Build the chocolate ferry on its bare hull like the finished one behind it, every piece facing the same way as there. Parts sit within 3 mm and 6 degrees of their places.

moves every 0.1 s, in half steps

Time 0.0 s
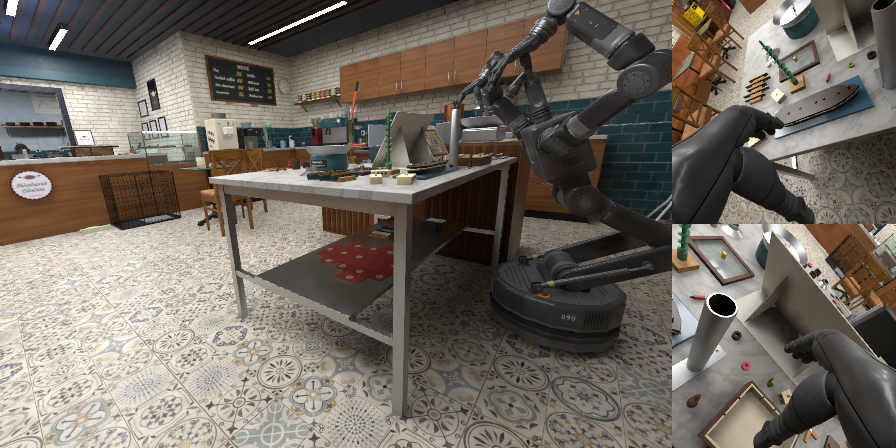C516 R657474605500600500408500539096t515488623i521606624m504606625r487607622l472604602e711451665 L650465507500600500592500461096t515512623i521394624m504394625r487393622l472396602e712470458

R503498500 L503498500
hold
Ri501500500r500489501l500498501
Ri502500500m501500500r500458494l502476507 L503496503
Ri502500500m502500500r502437467l506446496
R503498503m502500500r503450448l507440468
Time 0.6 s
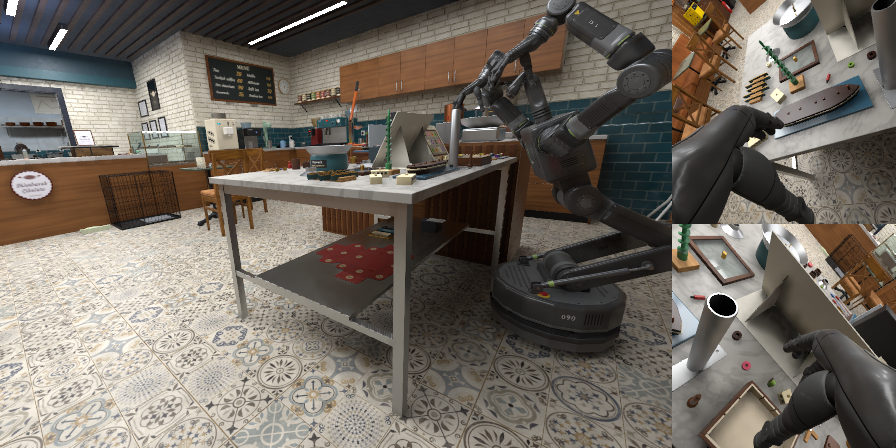C516 R657474605500600500408500539096t515488623i523605624m505606625r489549602l476561605e711451664 L650465507500600500592500461096t515512623i521394624m504394625r487393622l472396602e712469458

Rl505463455
Rl501490465 L503498500
Rl500500486
Ri500498501r500501495l500501494
R499506501t500506501i500491501m500494500
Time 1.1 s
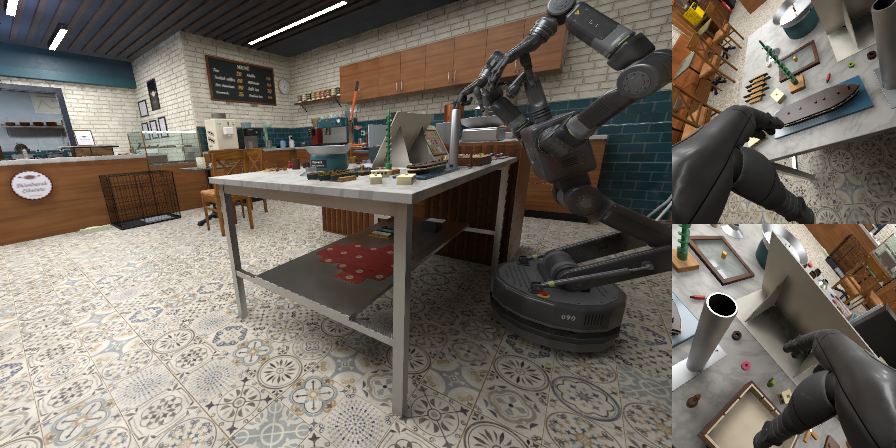C516 R657475605500600500408500539096t515488623i523604625m506606625r490540568l478539561e711451665 L650465507500600500592500461096t515512623i521394624m504394625r487393622l472396602e712470458

R493518504500498500500t500511501i500486501m500488500
R480540512500494500500t500512501i501488500m500488500
R466564517500492500500t500513500i501490500m500488500
R454586522499490501500t500512500i500489500m500488500
R448602525499488501500t500513500i500489500m500488500
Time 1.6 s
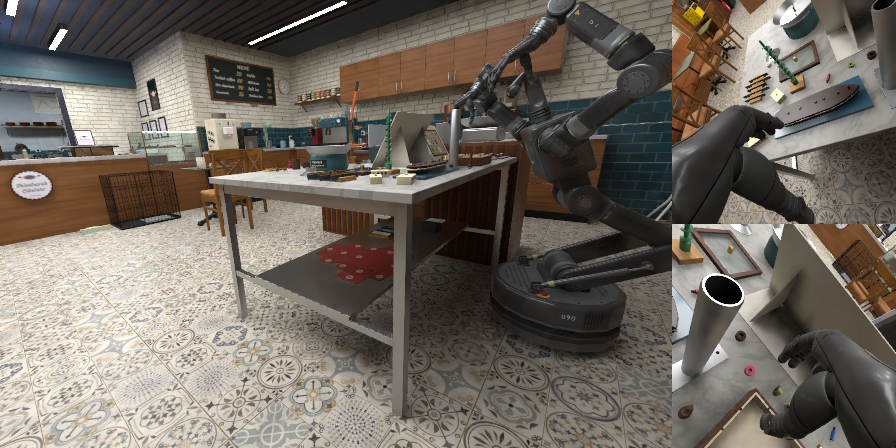C516 R649489608500600500406500533062t515508624i524583626m506586625r490540566l479539560e706457669 L649465507500600500592500461096t515512623i521394624m504394625r487393622l472396602e712470458

R444608526500488500500t500513500i500489500m500488500
R444610526501488501500t500510500i500495500m500490500
R447604523501488501500t500503500i500495500m500495500e475556526
R449598523499488501500t500502500m500497500
R458584520499490501500t500503499i500497499m500498499
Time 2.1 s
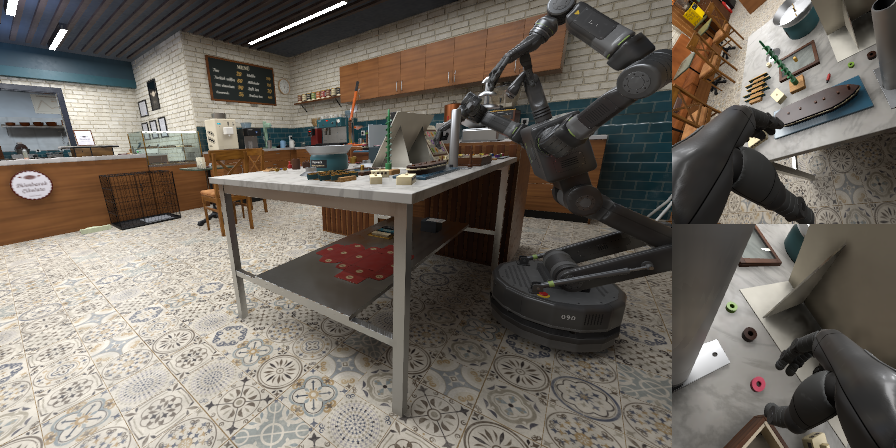C516 R635516614500600500403500523041t515518624i524574626m506575625r490540566l479539560e699472677 L650465507500600500592500461096t515512623i521394624m504394625r487393622l472396602e712470458

R468574516499492501500t501514498i499492499m500492498r500500497l500500498
R479554510501494501500t500502500i500499500m500499500r500500499l501500500
R490540504t500497501i500502501
R499522501r500500501l500500501
R501508501499500501500i500502500r500500501
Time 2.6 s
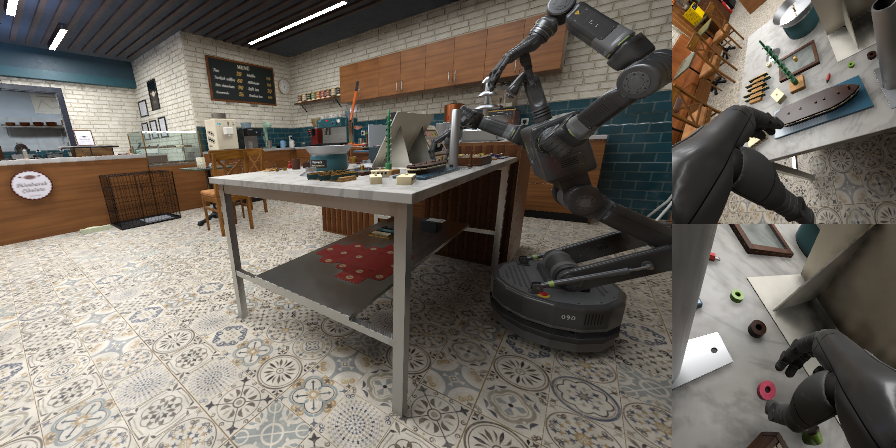C516 R631527615500600500402500520038t515520624i524573626m506573625r490540566l479539560e696480679 L650465507500600500592500461096t515512623i521394624m504394625r487393622l472396602e712470458

Rm500501500
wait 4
R504496501
hold
R504496501
hold
hold
R503506500
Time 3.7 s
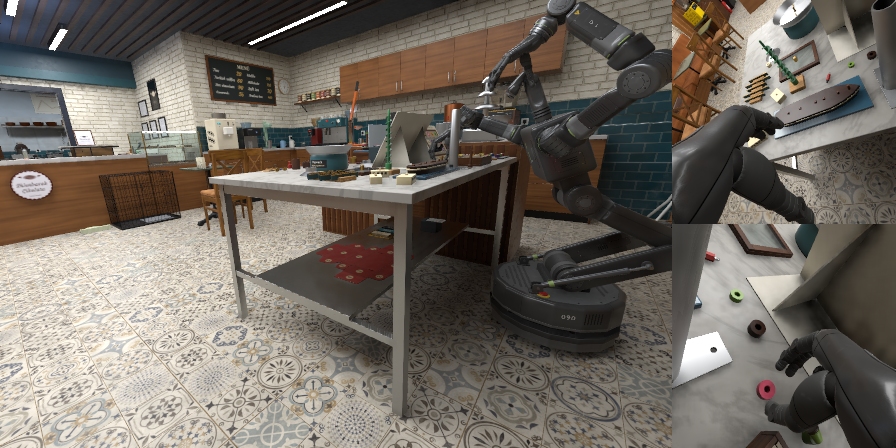C516 R631527615500600500402500520039t515520625i524573625m506574625r490540566l478539560e696480680 L650465507500600500592500461096t515512623i521394624m504394625r487393622l472396602e712470458

R504518501
R504528501
R501532501
R501526501500498500500
R503518500
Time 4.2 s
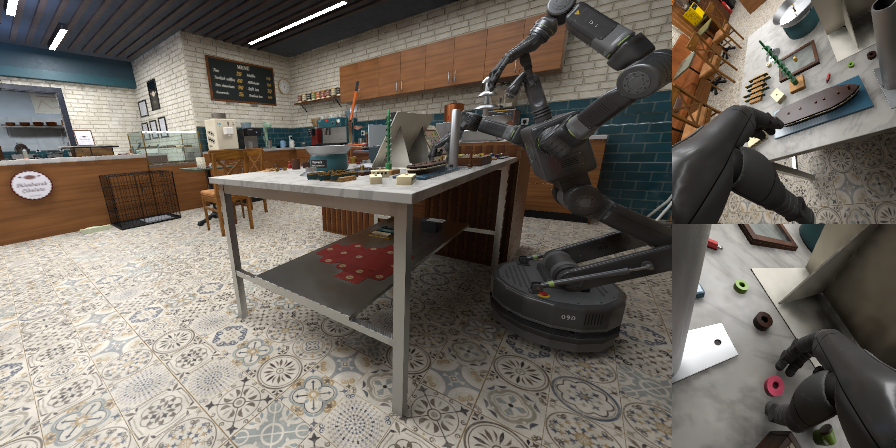C516 R631534615500600500402500519039t515520625i524573625m506574625r490540566l478539560e695484680 L649465507500600500592500461096t515512623i521394624m504394625r487393622l472396602e712470458

R503506500500500500500
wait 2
R501500501
hold
Rt500506500i500495500m500495500
hold
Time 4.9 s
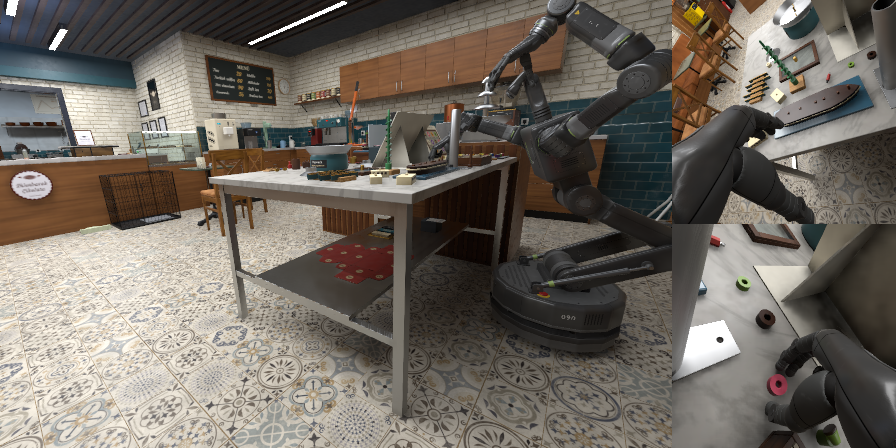C516 R631535615500600500402500519038t515520625i524573625m506573625r490540566l478539560e695484680 L650465507500600500592500461096t515512623i521394624m504394625r487393622l472396602e712470458

Ri500495500m500495500
Rt500506500i500495500m500495500
Rt500506500i500495500m500495500
Rt500507499i500495500m500495500
Rt500508499i500495500m500495500
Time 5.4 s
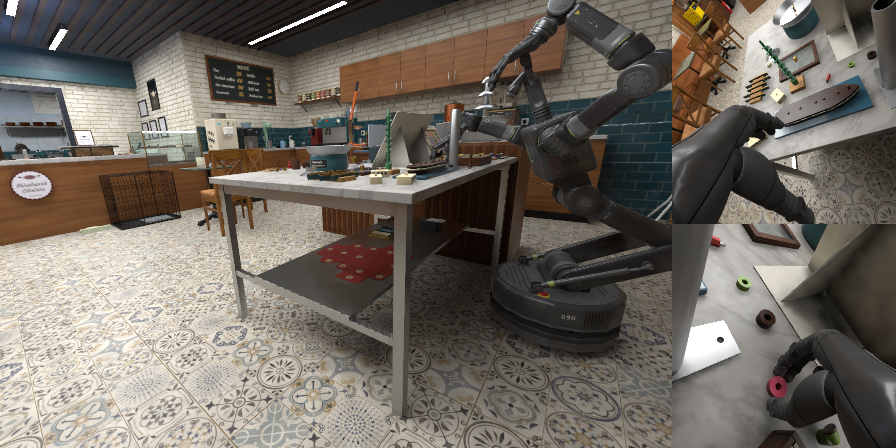C516 R631534615500600500402500519024t515525625i524564626m506564625r490540566l478539560e695484680 L650465507500600500592500461096t515512623i521394624m504394625r487393622l472396602e712470458

Ri500495500m500495500
Rt500501500i500499500m500495500
Rt501503499i500498499m500499499
Rt501508498i499496499m500498499r500500499l500500499
Rt501513497i499494498m500497498r500500497l501500497
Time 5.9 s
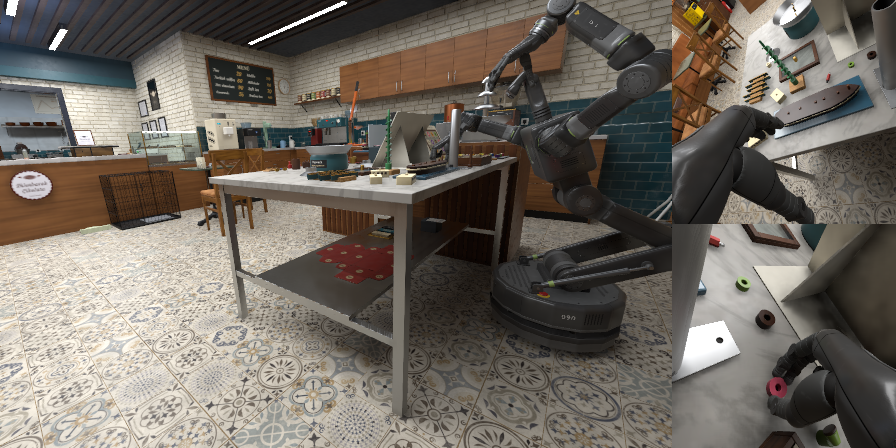C516 R631535615500600500402500519019t515527625i524562626m506561625r490540566l478539560e695484680 L649465507500600500592500461096t515512623i521394624m504394625r487393622l472396602e712470458

Rt501514497m500496498
Ri499493498m500495498r500500497l501501497
Rr500500497
Rr500500497l500500498
Rr500500497l500500498
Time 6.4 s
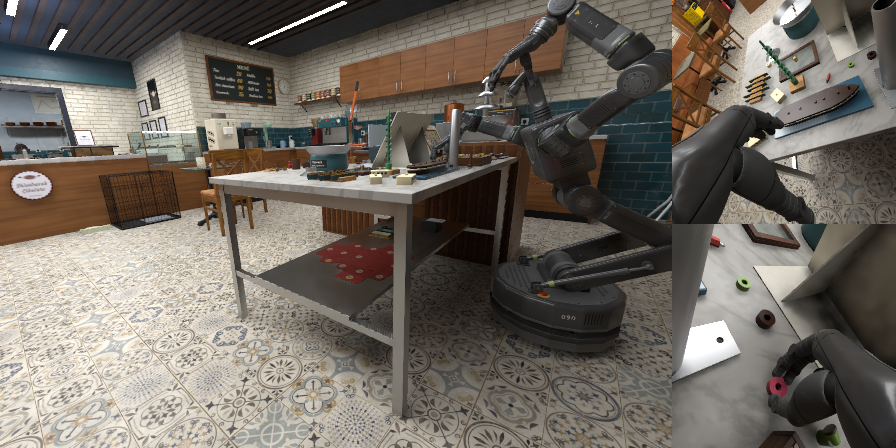C516 R631535615500600500402500519018t515529624i524562626m506561625r490540561l479540555e695484680 L650465507500600500592500461096t515512623i521394624m504394625r487393622l472396602e712470458

R503498503
R503490503r500501497l500501498
R501478501
R503460500
R503448500t502512497i499492498r499501499l500501498
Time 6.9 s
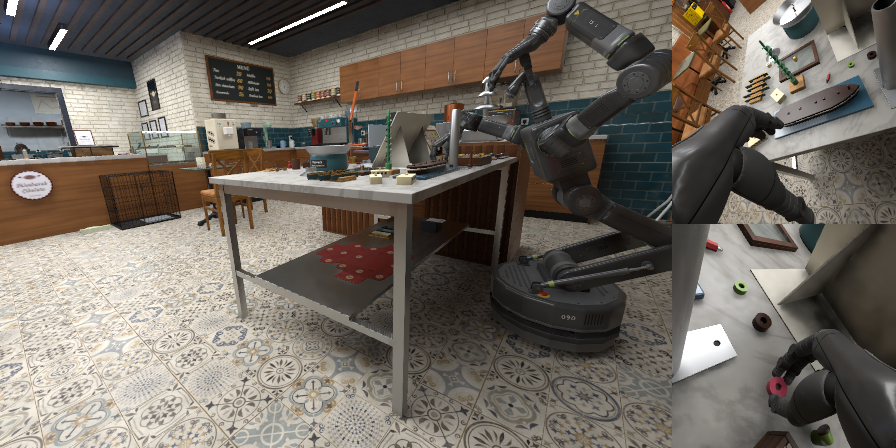C516 R631531615500600500402500519018t514529624i524562626m506561625r490541558l479541553e696482680 L649465507500600500592500461096t515512623i521394624m504394625r487393622l472396602e712470458

R503440500t502508498i499494499m500496499
R501438501i499494498r500501499
R503448500r500502499
R501460501t501509498
R503478500
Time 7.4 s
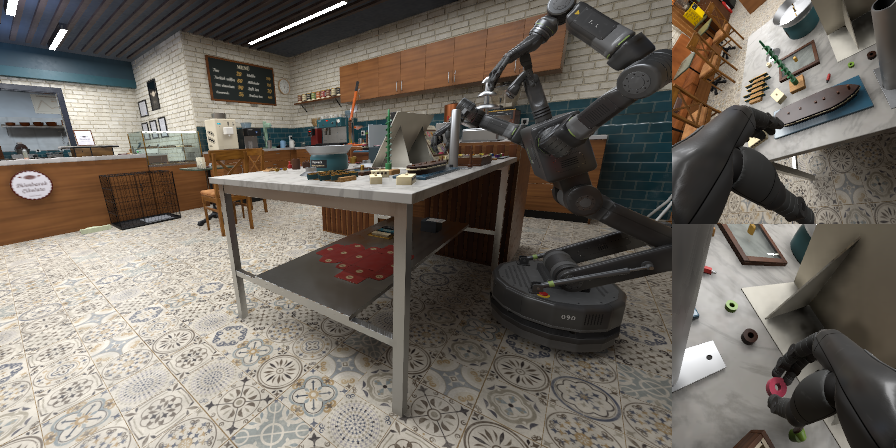C516 R631518615500600500402500519018t515528625i524561626m506561625r490543556l478542551e698477679 L650465507500600500592500461096t515512623i521394624m504394625r487393622l472396602e712470458

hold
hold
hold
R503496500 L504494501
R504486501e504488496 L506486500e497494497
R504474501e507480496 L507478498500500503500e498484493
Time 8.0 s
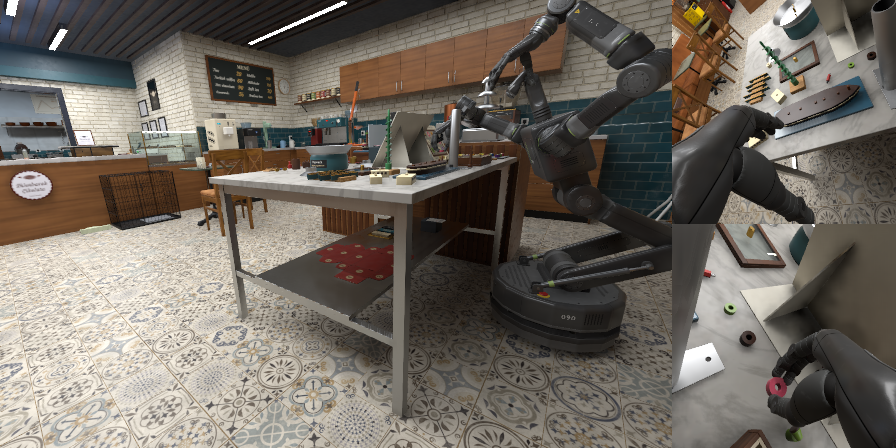C516 R631516615500600500402500519018t515528625i524561626m506561625r490543556l478542551e698476678 L650463507500600500592500461096t515512623i521394624m504394625r487393622l472396602e712469458

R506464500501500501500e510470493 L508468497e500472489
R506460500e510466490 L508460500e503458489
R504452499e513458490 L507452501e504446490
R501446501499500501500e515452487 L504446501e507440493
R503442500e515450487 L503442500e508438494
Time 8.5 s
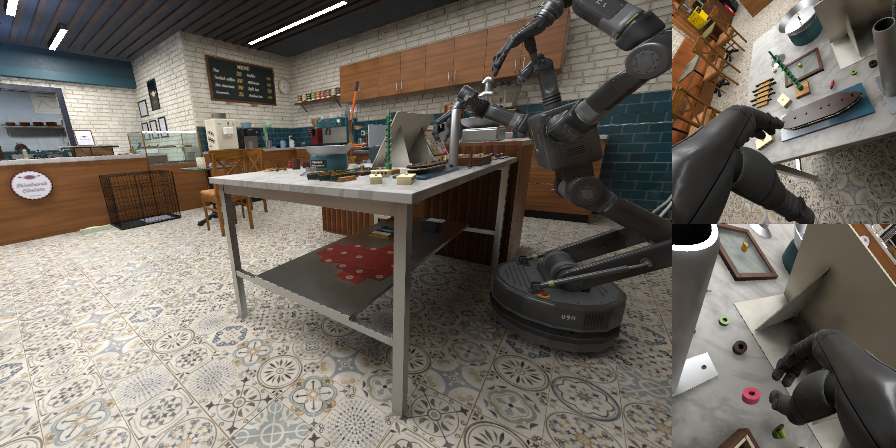C516 R632504615499600500402499519007t516535623i523557624m506558624r490543556l478542551e701466676 L651452507499600500592501461096t515512623i521394624m504394625r487393622l472396602e713458455

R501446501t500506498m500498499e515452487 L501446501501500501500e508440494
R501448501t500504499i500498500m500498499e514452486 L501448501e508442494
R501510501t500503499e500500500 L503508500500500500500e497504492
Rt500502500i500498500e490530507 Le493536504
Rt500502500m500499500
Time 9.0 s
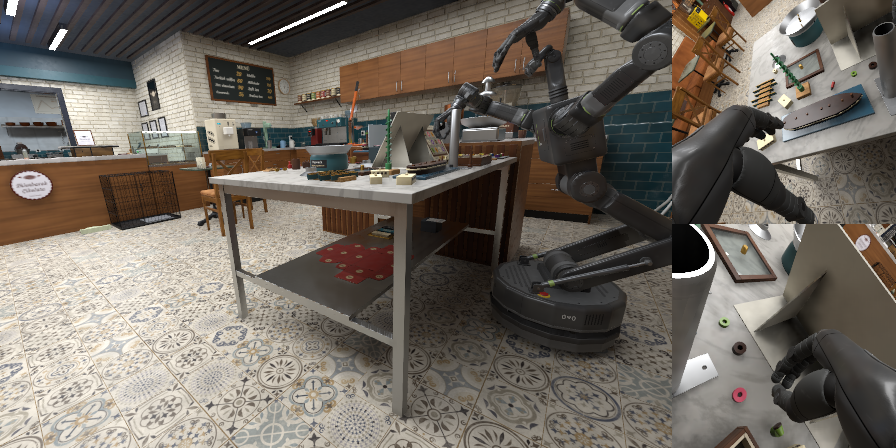C516 R632503615500600500402500519000t516540622i523554624m506556623r490543556l478542551e703462675 L651451506500600501592501461096t515512623i521394624m504394625r487393622l472396602e714453454

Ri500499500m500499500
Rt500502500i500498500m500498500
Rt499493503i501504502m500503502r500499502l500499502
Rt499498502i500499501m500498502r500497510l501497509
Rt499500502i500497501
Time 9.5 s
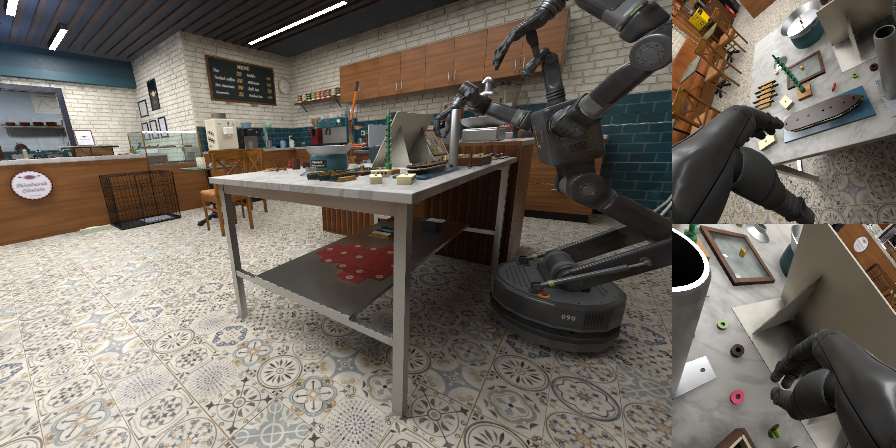C516 R632501615499600500402499519002t515538624i524555626m506555625r490540562l479539556e703462675 L651449506499600501592501461096t515512623i521394624m504394625r487393622l472396602e714453455

R501498501t500496500i500504500m500504500r500499504l500499503
R504484501t500490500i500512500m500512500r500500502l500500501 L503498503
R504466501t500484500i500519500m500517500
R503442500500498500500t500485500i500515500m500515500
R503420500500496500500i500509500m500509500
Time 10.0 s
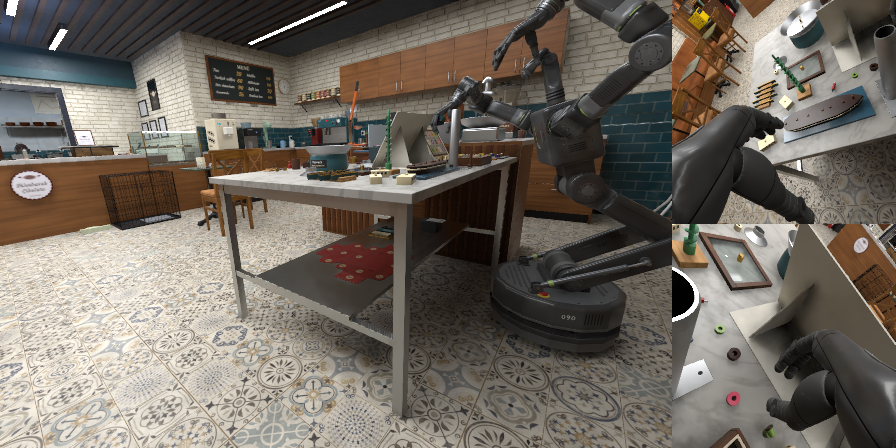C516 R632493615499600500402499518035t515522624i524572626m506572625r490540566l479539559e703460674 L651449507499600500592501461096t515512623i521394624m504394625r487393622l472396602e714453455

R503396500500496500500t500496500
R503392497500496500500
R503440494500494500500
R503504491500494500500
R500568494500496500500
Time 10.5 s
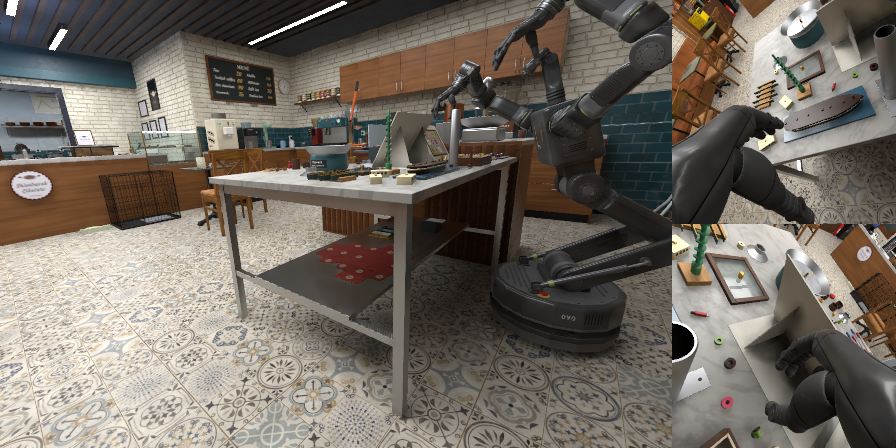C516 R632481613499600500401499514039t515520624i524574626m506574625r490540566l479539559e704454670 L651449506499600501592501461096t515512623i521394624m504394625r487393622l472396602e714453455

R500602497500496500500
R501620501500496500500
R503622500500494500500
R503620500
R503612500500496500500
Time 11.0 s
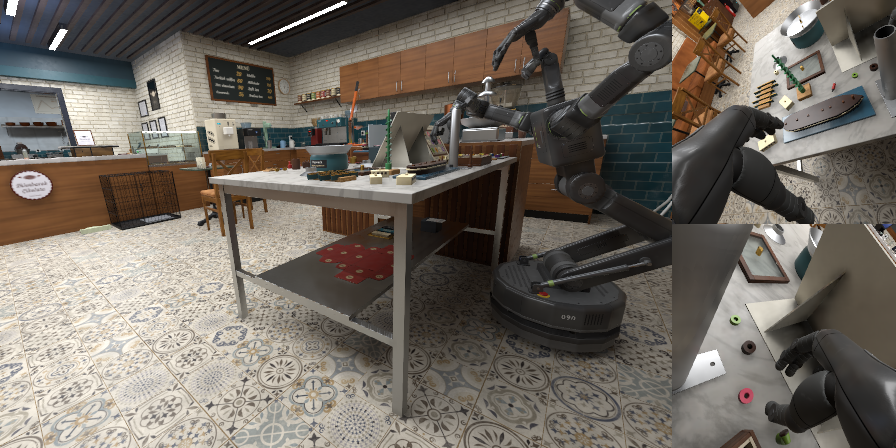C516 R632511613500600501401500510039t515520625i524574626m506574625r490540566l479539559e701467676 L651449507499600501592501461096t515512623i521394624m504394625r487393622l472396602e714453455

R503594500499496501500
R501576501
R501554501500498500500
R504534501e496510499
R503514500
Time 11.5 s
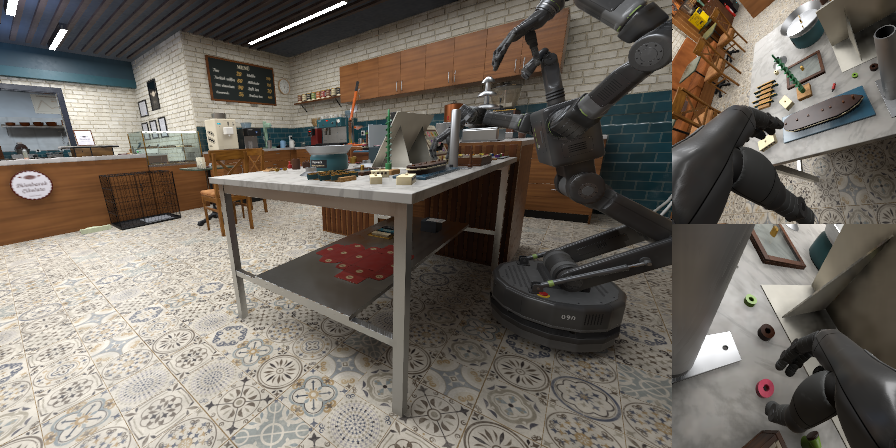C516 R632526613500600501400500508039t515520625i524574626m506574625r490540566l479539559e699475678 L651449507499600501592501461096t515512623i521394624m504394625r487393622l472396602e714453455

hold
hold
hold
R500510503
R499520501497500500500
R499532501
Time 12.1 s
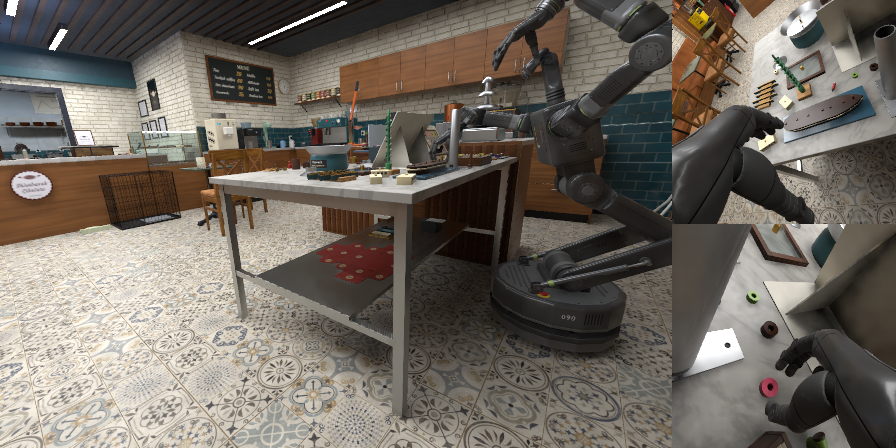C516 R631529613500600500400500508039t515520625i524574626m506574625r490540566l479539559e699476679 L651449507499600501592501461096t515512623i521394624m504394625r487393622l472396602e714453455

R499532501
R501528501
R503518500
R503508500
hold
